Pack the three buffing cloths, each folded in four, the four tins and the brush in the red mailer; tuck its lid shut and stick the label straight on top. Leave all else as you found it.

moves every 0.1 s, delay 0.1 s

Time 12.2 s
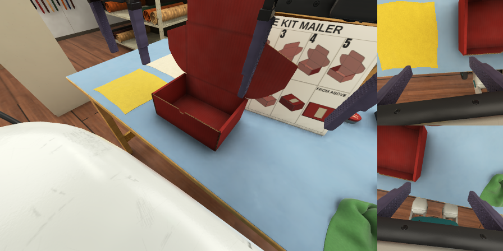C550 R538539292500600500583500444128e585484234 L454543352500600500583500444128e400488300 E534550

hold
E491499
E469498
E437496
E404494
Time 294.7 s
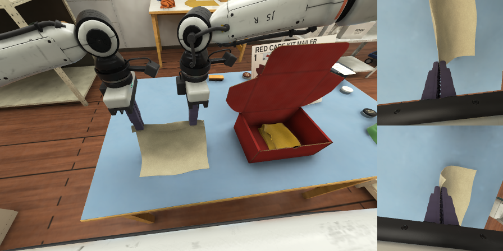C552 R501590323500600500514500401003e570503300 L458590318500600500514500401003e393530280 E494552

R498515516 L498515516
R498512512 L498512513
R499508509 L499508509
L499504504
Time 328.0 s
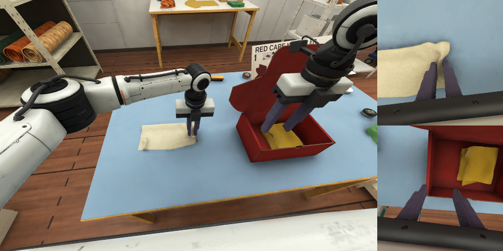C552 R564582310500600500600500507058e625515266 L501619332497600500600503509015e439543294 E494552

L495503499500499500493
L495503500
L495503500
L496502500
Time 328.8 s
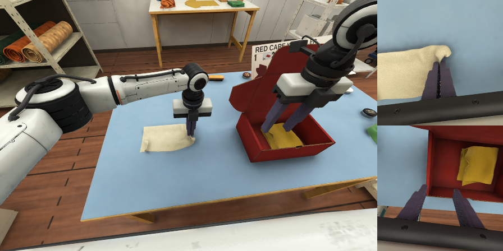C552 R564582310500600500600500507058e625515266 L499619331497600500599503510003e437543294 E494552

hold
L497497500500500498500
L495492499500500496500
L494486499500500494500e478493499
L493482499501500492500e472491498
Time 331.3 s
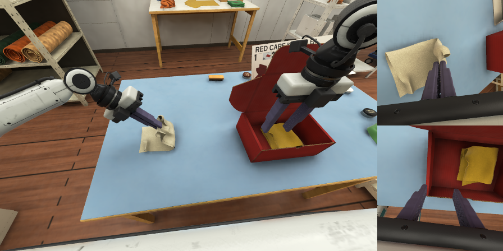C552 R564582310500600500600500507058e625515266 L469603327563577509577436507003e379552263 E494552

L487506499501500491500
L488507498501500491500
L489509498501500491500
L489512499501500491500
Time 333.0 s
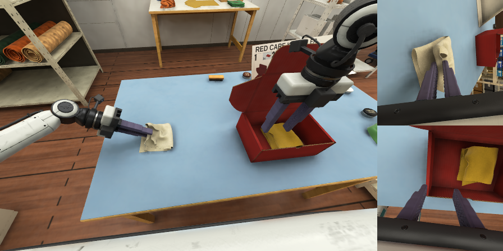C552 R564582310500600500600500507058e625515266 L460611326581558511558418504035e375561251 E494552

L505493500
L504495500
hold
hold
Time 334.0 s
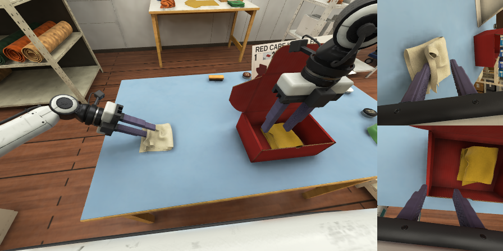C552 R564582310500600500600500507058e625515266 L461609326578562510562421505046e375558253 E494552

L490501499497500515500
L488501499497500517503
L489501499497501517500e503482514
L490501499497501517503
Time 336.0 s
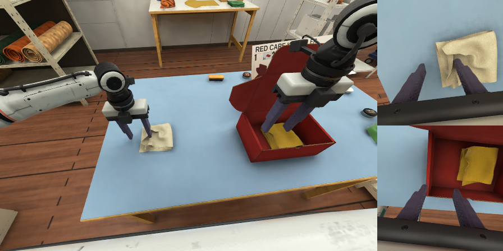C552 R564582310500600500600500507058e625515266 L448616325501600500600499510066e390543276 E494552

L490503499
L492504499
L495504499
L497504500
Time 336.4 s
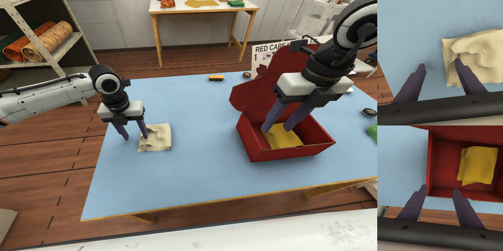C552 R564582310500600500600500507058e625515266 L444617324501600500600499509066e388544274 E494552

hold
L499501500
hold
hold
hold
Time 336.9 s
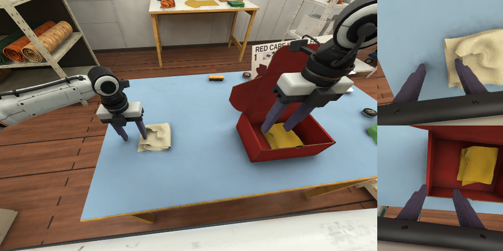C552 R564582310500600500600500507058e625515266 L443618324501600500600499509066e388544274 E494552

R491500500 L500494500500500501497e500493501
R480501499 L499488499500500501495
R469502498 L498482500
R462503499 L497479500
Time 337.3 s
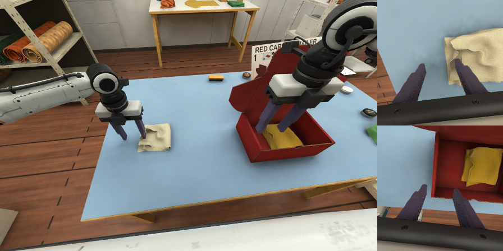C552 R556583310500600500600500507058e620512271 L443614324500600500600500509061e387541274 E494552

R461503500 L497481500
R464504501e474488524 L496485499
R465506504e472489523 L494487499
R464508506e471493523 L492488498500499500496
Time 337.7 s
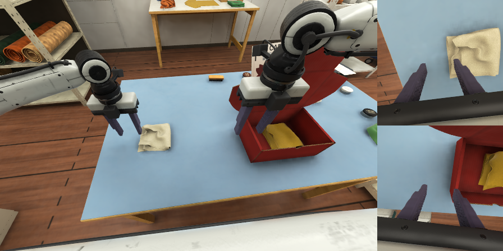C552 R540585310501600500600499507058e608507283 L441606324500600500600500509061e386538273 E494552

R462510508e469497524 L491489498
R461512511e466499524 L490490498
R462513513500499501500 L488491497
R462514514 L487491497
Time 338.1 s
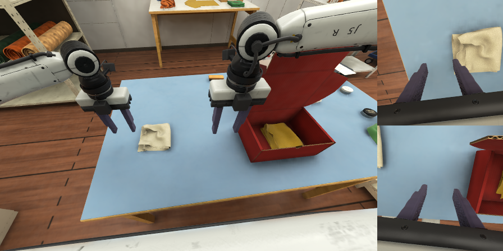C552 R523590314500600499600500508058e593506294 L436602323500600500599500510057e383536270 E494552

R462514514501499501500 L487490497
R462515515 L486491497500500500497
R464515515501499500500 L486493496
R467514514 L487494496499500500496
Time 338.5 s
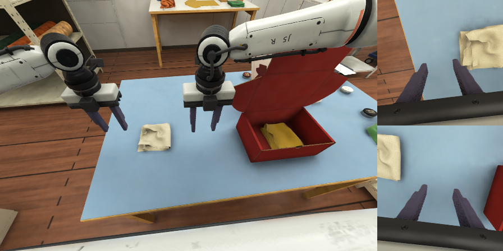C552 R506596321501600500600499509058e576510301 L430598321500600501599500510057e379535266 E494552

R470513513e469507508 L489494497
R474512513501499501500 L490494498
R478510511 L491495498
R482508509 L492496498
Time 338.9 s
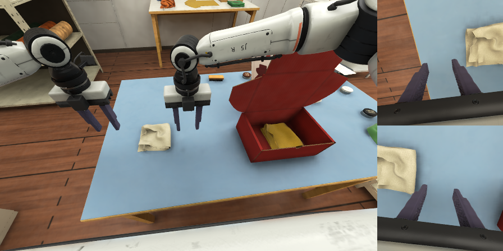C552 R495602326500600500600500510058e564514304 L426595320500600500599500510053e377534263 E494552

R487505507 L494497498
R492504504
L499500500500500500497
hold
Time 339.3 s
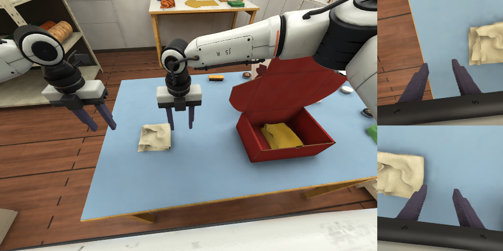C552 R491603328500600500599500510058e559516305 L424595320500600500599500510053e376534262 E494552

hold
hold
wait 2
R494503500
R487506500499500501500
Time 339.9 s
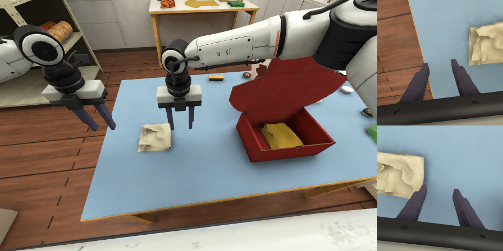C552 R491603328500600500600500510058e559516305 L424595320500600500599500510050e376534262 E494552

R482509500499499502500
R480510500500499503500
R479510500
R480510500500500502500
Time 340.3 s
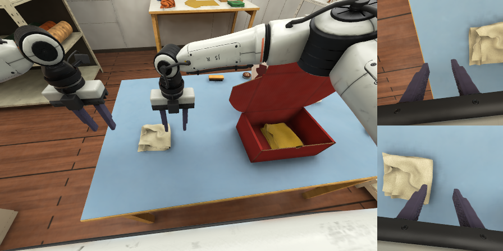C552 R483607328497600500599503511058e552520306 L424595320500600500599500510050e376534262 E494552

R482510500500500502500
R486509500500500502500
R492512500
R497516500
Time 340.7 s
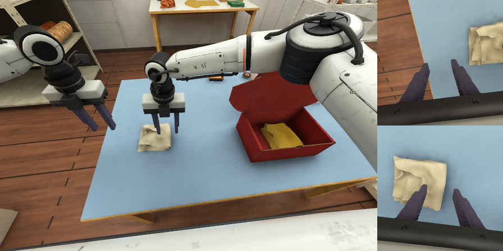C552 R476612328495600499599505511058e547524305 L424595320500600500599500510050e376534262 E494552

R500516500
R500511500
R500508500
R500507500
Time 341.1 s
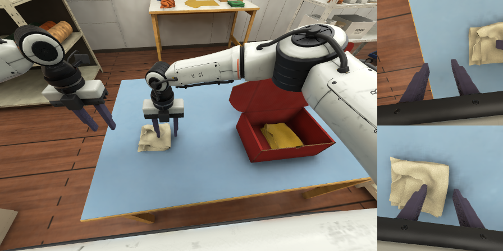C552 R475618328495600499599505511058e547527306 L424595320500600500599500510050e376534262 E494552

R500505500
R500504500
R500503500500500500496
hold
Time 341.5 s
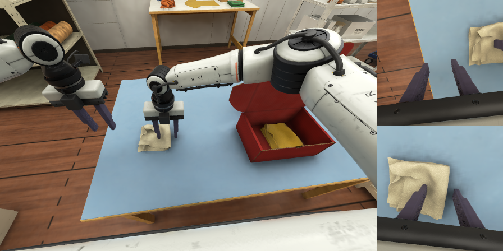C552 R475619328495600499599505511058e546528306 L424595320500600500599500510050e376534263 E494552

R499503500500500500492
hold
R497503500500500501489
R498503499
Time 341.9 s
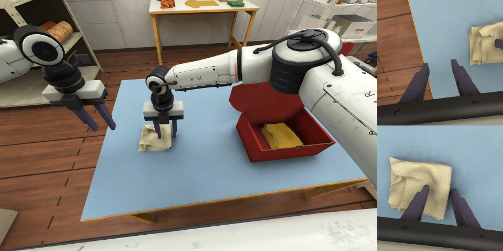C552 R475619328494600500599506511046e546528306 L424595320500600500599500510050e376534263 E494552

R498503499500500500496
R497503499
R497503499500500500496
R497503499
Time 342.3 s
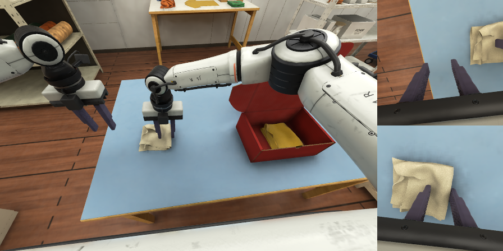C552 R474619328494600500599506511038e545528306 L424595320500600500599500510050e376534263 E494552

R498503499499500500496
R497503499
R498503499500500499496
R498503499
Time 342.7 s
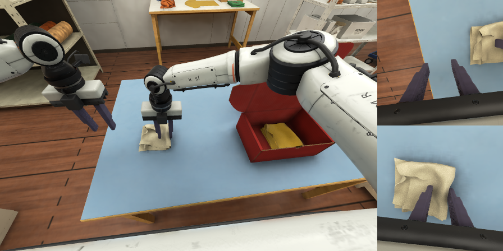C552 R473619328494600499599506510030e544529305 L424595320500600500599500510050e376534263 E494552

R498503499500500499496
R498503499 L500500500
R498503498500500500495
R497503498
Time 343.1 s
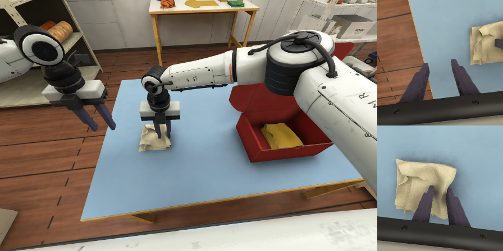C552 R472619328494600500599506510023e544529305 L424595320500600500599500510050e376534262 E494552

R497503499499500500495
hold
R498503498500500500495
R497503498
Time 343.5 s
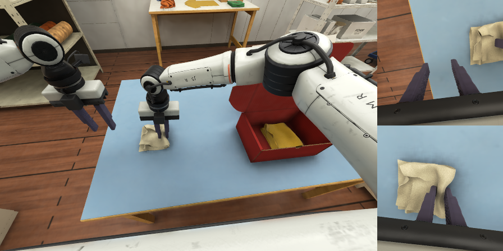C552 R471619328494600500599506510015e543529305 L424595320500600500599500510050e376534262 E494552

R497503499500500499493
R496503499499500499493
R497503499499500500495
R496502499
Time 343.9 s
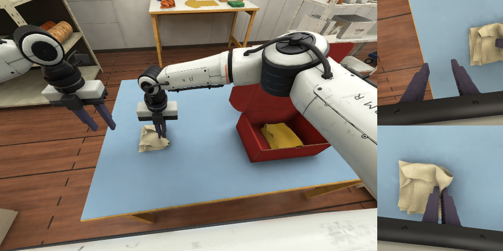C552 R470619328495600500599505510004e541529305 L424595320500600500599500510050e376534262 E494552

hold
R497501499
hold
R498501499
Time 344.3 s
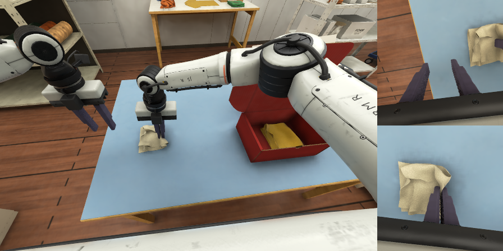C552 R469619328494600499599506510003e540529305 L424595320500600500599500510050e376534262 E494552

hold
hold
hold
R505491499500500498500
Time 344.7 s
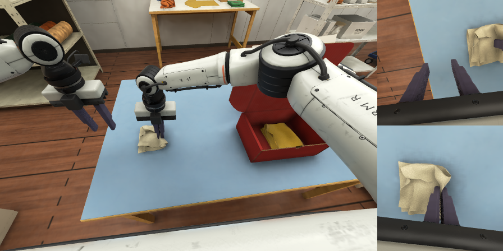C552 R469619327494600499599506510003e540529304 L424595320500600500599500510050e376534262 E494552

R510481499500500496500e501482499
R513476500501500496500e506479499
R516478498500500497500
R521480498
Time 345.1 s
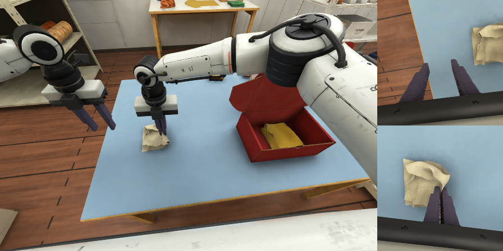C552 R474610327499600500599501510003e543522304 L424594320500600500599500510050e376534262 E494552

R525482497
R529483496500499499500
R531485495
R532486495
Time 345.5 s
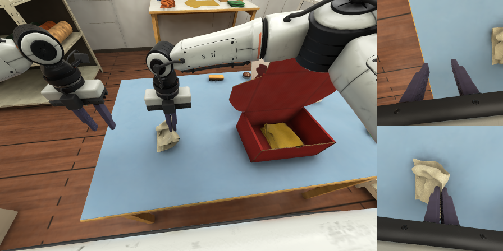C552 R486602325500600501599500511003e556515305 L424594320500600500599500510050e376534262 E494552

R531487495499499500500
R528489495
R524491496
R517494497e515492496
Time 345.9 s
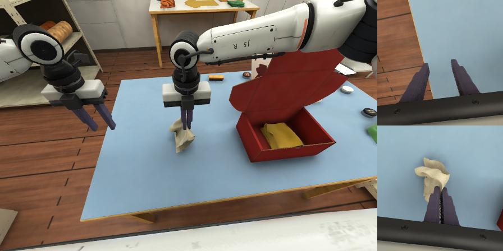C552 R498597323499600500599501512003e569512303 L424594320500600500599500510050e376534262 E494552

R511496498
R506498499
hold
hold
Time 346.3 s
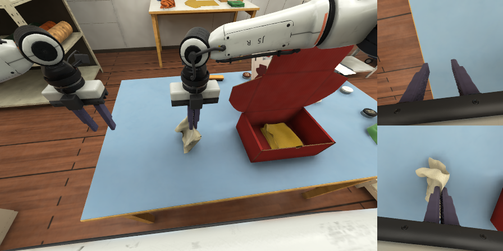C552 R502596323500600500599500512003e572510302 L424595320500600500599500510050e376534262 E494552

hold
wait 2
R505500500
R511499499
R520496498
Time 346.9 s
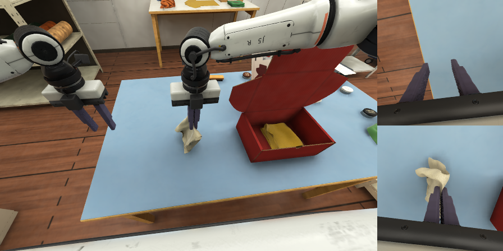C552 R503596323500600500599500512003e574510302 L424595320500600500599500510050e376534262 E494552

R527495497500499500500
R534495496
R538494496
R540494497
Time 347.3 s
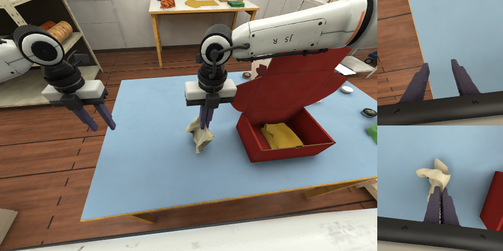C552 R516594321499600500599501513003e588509297 L424595320500600500599500510050e376534262 E494552

R540495497499499499500e533498483
R538496497e530498482
R534497498
R529498500
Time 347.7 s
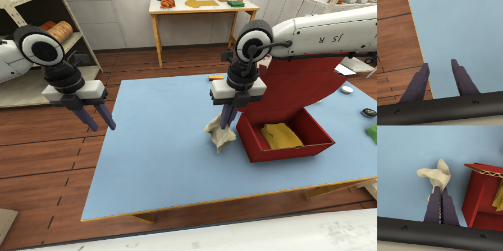C552 R533592320499600500599501514003e602510290 L424595320500600500599500510050e376534262 E494552

R525499501
R521500501
R519501501
R519501501
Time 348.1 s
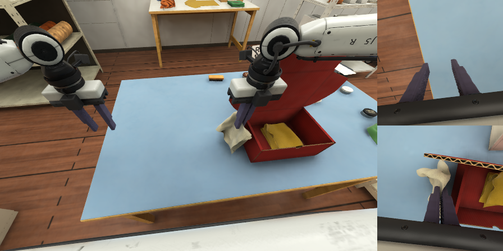C552 R543592320500600500599501514003e609512285 L424595320500600500599500510050e376534262 E494552

R518500501
R517500501
R517501501
R517501501e510502490
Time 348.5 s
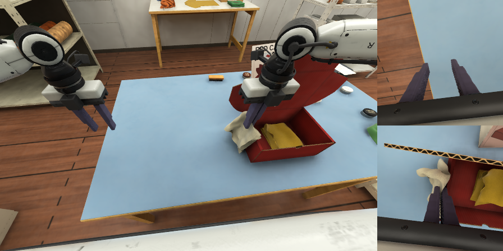C552 R551592321500600500599500514003e614514280 L424595320500600500599500510050e376534262 E494552

R516501501e508500491
R516502502
R516502502
R516503502
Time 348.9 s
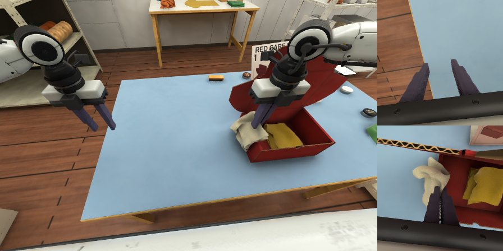C552 R558593322500600500599500514003e618515276 L424595320500600500599500510050e376534262 E494552

R515505502
R515508502
R515510502
R515511502
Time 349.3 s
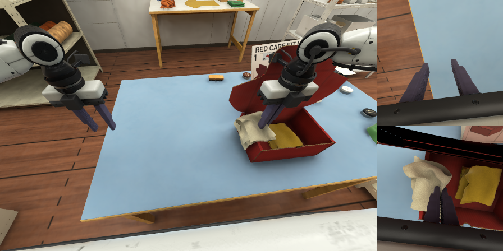C552 R565595322500600499599500514003e621517273 L424595320500600500599500510050e376534262 E494552

R514512502
R514511502
R515511502
R516512502
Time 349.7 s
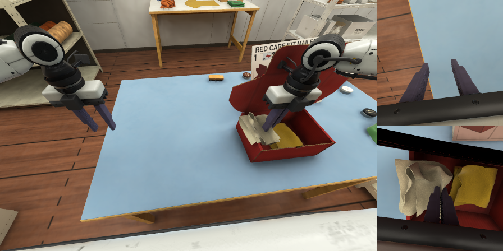C552 R571600323500600499599500514003e623520270 L424595320500600500599500510050e376534262 E494552

R517513502
R518513503
R517512502
R513509502501500500500
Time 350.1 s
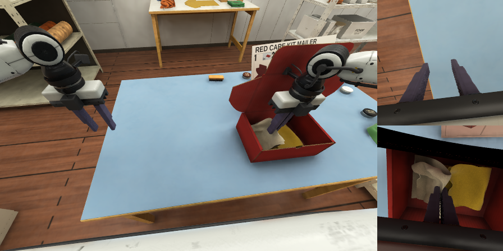C552 R579606324500600499599500514003e626523267 L424595320500600500599500510050e376534262 E494552

R509506502
hold
R501501500
hold
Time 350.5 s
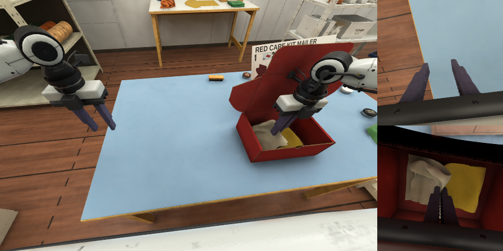C552 R582608325500600500599500514003e626524266 L424595320500600500599500510050e376534262 E494552

hold
R501505500
R503510500e499498501
R503512500e498499503
R502510501
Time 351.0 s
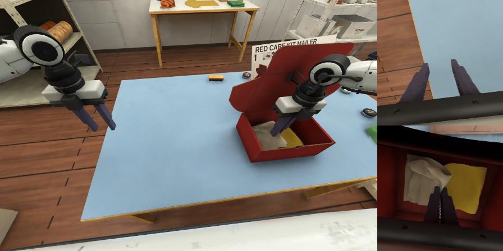C552 R583611325500600500599500514003e626524267 L424595320500600500599500510050e376534262 E494552

R502509501
R502508500
R501506500
R500503500500500500511
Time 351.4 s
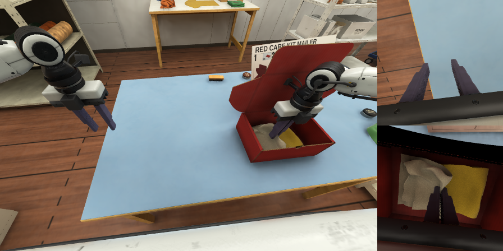C552 R583615325500600500599500514003e626525267 L424595320500600500599500510050e376534262 E494552

R502501500
R504501500500500500525
R506501501
R507500501500500500521
